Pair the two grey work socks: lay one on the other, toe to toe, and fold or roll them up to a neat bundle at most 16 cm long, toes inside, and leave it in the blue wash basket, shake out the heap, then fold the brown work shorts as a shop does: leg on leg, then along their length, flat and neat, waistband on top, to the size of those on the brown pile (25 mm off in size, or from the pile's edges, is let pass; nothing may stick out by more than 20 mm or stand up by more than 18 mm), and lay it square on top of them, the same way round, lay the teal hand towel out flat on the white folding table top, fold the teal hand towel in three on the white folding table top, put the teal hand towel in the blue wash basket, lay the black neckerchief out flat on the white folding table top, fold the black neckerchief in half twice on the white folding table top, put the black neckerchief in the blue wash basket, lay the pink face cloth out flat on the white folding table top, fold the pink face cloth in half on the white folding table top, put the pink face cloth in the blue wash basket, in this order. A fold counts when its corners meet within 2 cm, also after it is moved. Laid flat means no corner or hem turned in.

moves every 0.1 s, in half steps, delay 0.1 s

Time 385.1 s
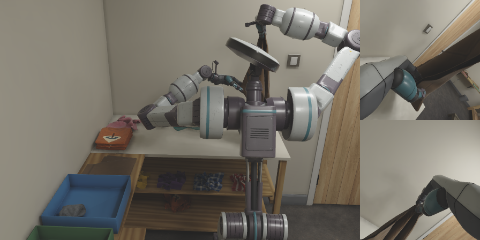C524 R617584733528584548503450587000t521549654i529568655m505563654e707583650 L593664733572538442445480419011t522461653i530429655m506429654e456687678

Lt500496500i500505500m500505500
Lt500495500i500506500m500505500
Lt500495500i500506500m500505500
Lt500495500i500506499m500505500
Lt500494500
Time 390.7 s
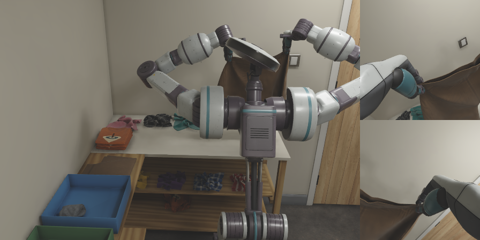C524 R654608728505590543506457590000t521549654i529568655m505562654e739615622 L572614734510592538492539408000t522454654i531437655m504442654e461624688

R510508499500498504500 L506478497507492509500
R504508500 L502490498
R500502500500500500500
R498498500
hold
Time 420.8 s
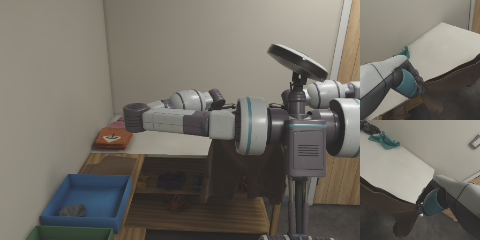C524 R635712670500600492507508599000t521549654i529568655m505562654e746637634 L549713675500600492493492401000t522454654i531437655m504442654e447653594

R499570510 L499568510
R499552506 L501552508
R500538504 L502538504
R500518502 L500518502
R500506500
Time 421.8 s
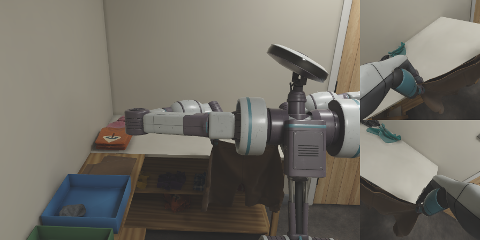C524 R635725671499600493507507599000t521549654i529568655m505562654e745645635 L549726677500600493493493401000t522454654i531437655m504442654e448657595

hold
hold
hold
hold
hold
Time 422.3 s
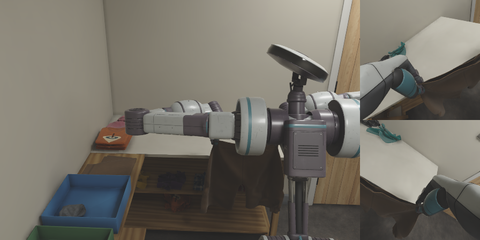C524 R635725671499600493507507599000t521549654i529568655m505562654e745645635 L549726677500600493493493401000t522454654i531437655m504442654e448657595

hold
hold
hold
hold
R502506504e496496502 L502506504
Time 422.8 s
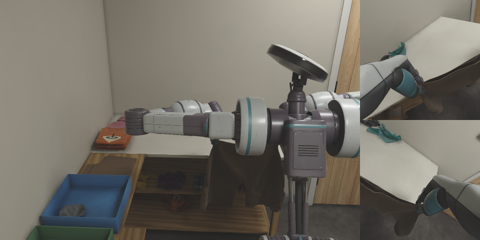C524 R635725671499600493507507599000t521549654i529568655m505562654e745645635 L549726677500600493493493401000t522454654i531437655m504442654e448657595

R503514510498498500500 L501514510
R504526520 L502524520498500500500
R504534526498500500500 L502532526
R505538535498500500500 L503536534498500500500
R506536541496500500500e493512505 L505536539496500500500
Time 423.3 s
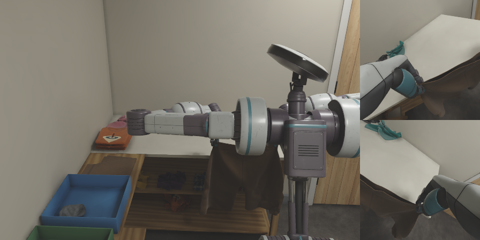C524 R635732677500600491507509599000t521549654i529568655m505562654e745648636 L550732682500600491493491401000t522454654i531437655m504442654e450660599

R506532545496500500500e491506507 L504530545496500502500
R504526549494500501500e491506507 L504526549494500501500
R503522553494500501500e489506509 L503522553494500501500
R505520555492500501500e487504511 L503520554492500501500e524508544
R505516557492500501500e483504513 L503516556492500501500
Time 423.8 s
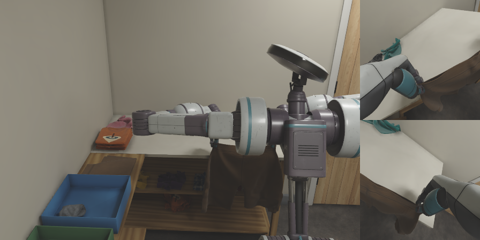C524 R636739689499599485506515599000t521549654i529568655m505562654e742650638 L550739695499599485493485401000t522454654i531437655m504442654e456664609

R505512561492500501500e481500514 L503512560492498499500
R505510561492500501500 L505512561492500499500
R505506561492500499500 L505508561492500501500
R505504561494500499500 L505504559494500501500
R505504561496500500500e478498516 L503504558494500501500
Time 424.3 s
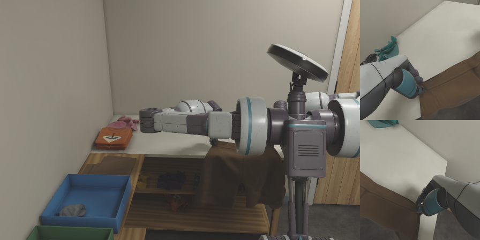C524 R638742704499597477506523597000t521549654i529568655m505562654e736650642 L551742710498597477493477403000t522454654i531437655m504442654e464667621

R503502558496500502500e474498518 L503504558494500499500
R505500559496500502500e476500516 L505502561494500499500
R505502559494500501500e476504516 L505502561496500502500
R505504559494500499500e472504518 L505504559496500502500
R505502555496500500500e472502518 L503504553496500502500
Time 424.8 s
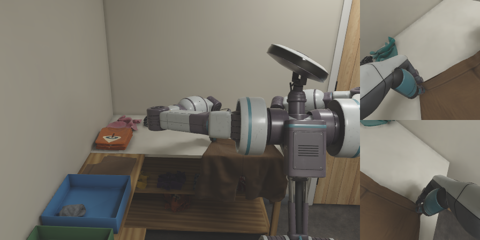C524 R638742719498596471506529596000t521549654i529568655m505562654e730650647 L552742725498596472493472404000t522454654i531437655m504442654e472668632

R504500549498500500500 L502500548496500500500
R503502536498500500500 L501500536
R500498526 L502498524498500500500
R501498512500500500500 L501500512
hold
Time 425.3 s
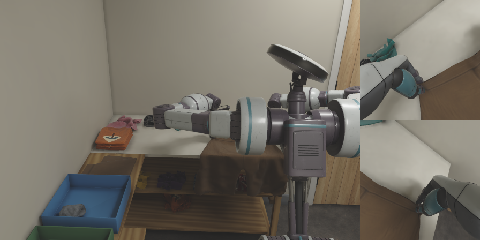C524 R639742727498595469506531595000t521549654i529568655m505562654e725651649 L553742733498595469493469405000t522454654i531437655m504442654e478669637

R502500500
hold
hold
L500500502
hold
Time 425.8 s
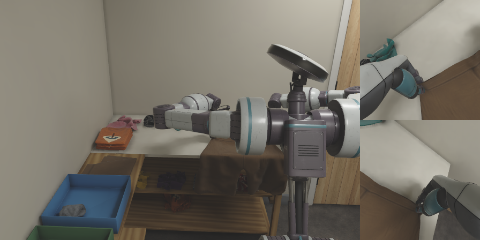C524 R639742727498595469506531595000t521549654i529568655m505562654e725651649 L553742733498595469493469405000t522454654i531437655m504442654e478669637

hold
hold
hold
hold
hold
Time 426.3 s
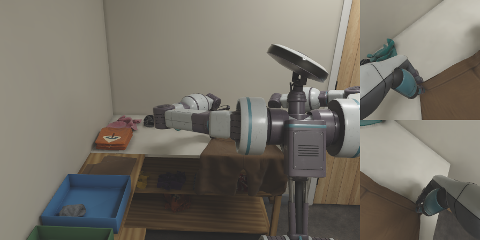C524 R639742727498595469506531595000t521549654i529568655m505562654e725651649 L553742733498595469493469405000t522454654i531437655m504442654e478669637

hold
hold
hold
hold
hold
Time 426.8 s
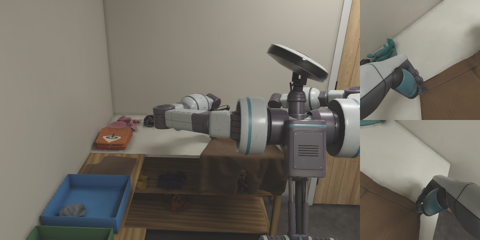C524 R639742727498595469506531595000t521549654i529568655m505562654e725651649 L553742733498595469493469405000t522454654i531437655m504442654e478669637

hold
hold
hold
hold
hold
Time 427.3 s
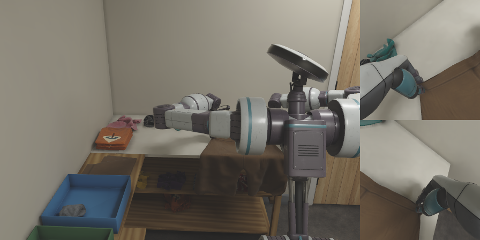C524 R639742727498595469506531595000t521549654i529568655m505562654e725651649 L553742733498595469493469405000t522454654i531437655m504442654e478669637

hold
hold
hold
hold
hold
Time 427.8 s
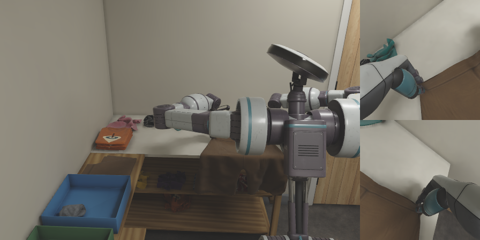C524 R639742727498595469506531595000t521549654i529568655m505562654e725651649 L553742733498595469493469405000t522454654i531437655m504442654e478669637

hold
hold
hold
hold
hold
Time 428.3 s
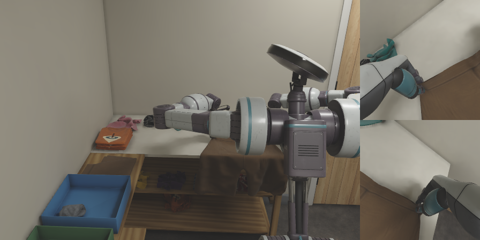C524 R639742727498595469506531595000t521549654i529568655m505562654e725651649 L553742733498595469493469405000t522454654i531437655m504442654e478669637

hold
hold
hold
hold
hold
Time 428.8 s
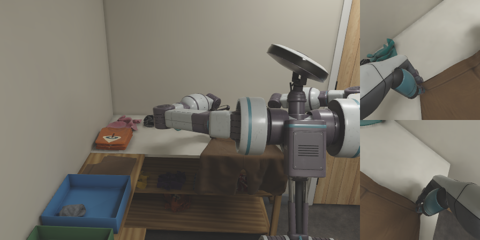C524 R639742727498595469506531595000t521549654i529568655m505562654e725651649 L553742733498595469493469405000t522454654i531437655m504442654e478669637

hold
hold
hold
hold
hold
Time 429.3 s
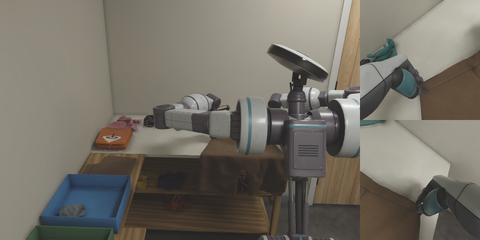C524 R639742727498595469506531595000t521549654i529568655m505562654e725651649 L553742733498595469493469405000t522454654i531437655m504442654e478669637

hold
hold
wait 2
B503500500
B512500500
B527500500
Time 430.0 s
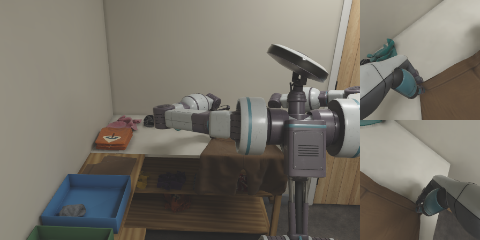C524 R639742728498595469506531595000t521549654i529568655m505562654e726651651 L553742734498595469493469405000t522454654i531437655m504442654e478669639

B542500500
B554500500
B560500500
B562500501
B559500501
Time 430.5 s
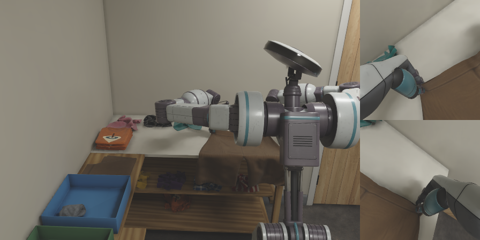C524 R641743753498595469506531595000t521549654i529568655m505562654e728651678 L555743759498595469493469405000t522454654i531437655m504442654e480669665

B553500500
B542500500
B528500500
B512500500
hold
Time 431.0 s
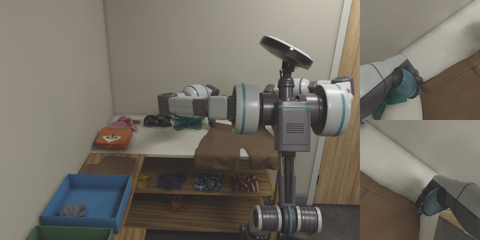C524 R643744776498595468506532595000t521549654i529568655m505562654e729651697 L556744782498595468493468405000t522454654i531437655m504442654e481669685

hold
hold
hold
hold
hold
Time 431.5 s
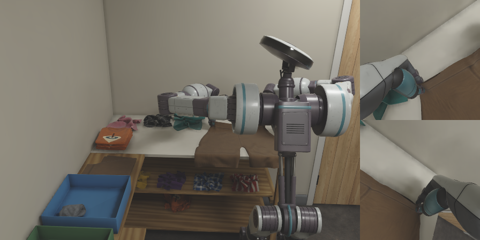C524 R642742774498595469506531595000t521549654i529568655m505562654e729651696 L556742780498595469493469405000t522454654i531437655m504442654e481669684

hold
hold
hold
hold
R500500502
